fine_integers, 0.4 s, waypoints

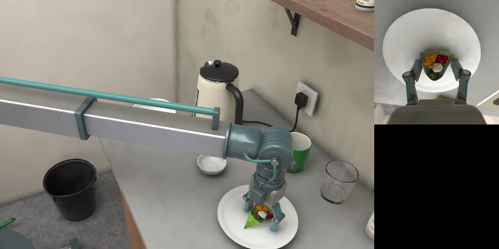R 849 -678 19, 0 0 -100, 31 -95 0, 67. Base. Camera 444 -1078 732, 35 71 -62, 90 -45 0
84888,-67779,1914,-31029,-4862,16,6684,0,0,0

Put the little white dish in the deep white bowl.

84890,-67780,4399,-31039,-4855,16,9583,2,-2,0
